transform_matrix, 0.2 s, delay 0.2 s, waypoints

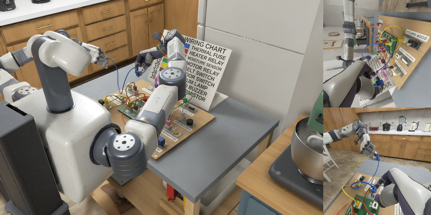R 563 138 178, -59 11 -80, 18 98 0, 4, tips 16 34 124, 16 60 125, 7 45 63, -10 43 56, -22 42 51. L 535 335 178, 75 -13 -65, 17 99 0, 4, tips 16 -34 124, 15 -61 125, 7 -44 65, -10 -42 58, -22 -40 53. Base. Camera -329 -634 789, 66 48 -57, 58 -82 -2
right matrix: -0.784 0.180 -0.594 0.563 0.143 0.984 0.109 0.138 0.604 0.001 -0.797 0.178; gripper: 0.004; thumb: 0.016 0.034 0.124; index: 0.016 0.060 0.125; middle: 0.007 0.045 0.063; ring: -0.010 0.043 0.056; little: -0.022 0.042 0.051
left matrix: -0.638 0.170 0.751 0.535 0.110 0.986 -0.129 0.335 -0.762 0.000 -0.648 0.178; gripper: 0.004; thumb: 0.016 -0.034 0.124; index: 0.015 -0.061 0.125; middle: 0.007 -0.044 0.065; ring: -0.010 -0.042 0.058; little: -0.022 -0.040 0.053
base: 0.000 0.000 0.000

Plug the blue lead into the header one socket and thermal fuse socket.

right matrix: -0.784 0.180 -0.594 0.563 0.143 0.984 0.108 0.138 0.604 0.000 -0.797 0.138; gripper: 0.000; thumb: 0.017 0.045 0.121; index: 0.017 0.049 0.121; middle: 0.006 0.045 0.063
left matrix: -0.639 0.168 0.751 0.534 0.113 0.986 -0.125 0.337 -0.761 0.005 -0.649 0.162; gripper: 0.000; thumb: 0.016 -0.039 0.123; index: 0.016 -0.057 0.124; little: -0.021 -0.040 0.053
